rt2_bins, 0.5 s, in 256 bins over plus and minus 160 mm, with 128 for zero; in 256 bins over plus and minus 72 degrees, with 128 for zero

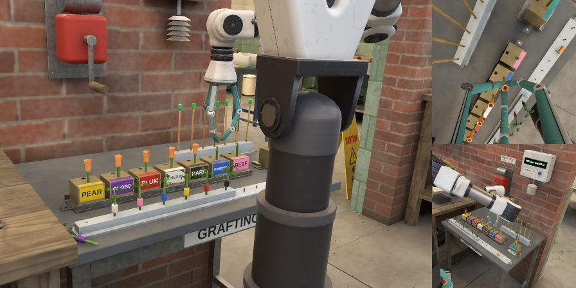R 488 -148 123, 0 0 -100, -99 -12 0, 6, tips 0 -8 199, 9 6 199, -8 6 199. Camera -446 414 401, 83 -49 -27, -50 -86 5

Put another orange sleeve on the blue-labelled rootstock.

0 129 128 115 128 128 128 255 128 128 128 128 128 128 128 128 128
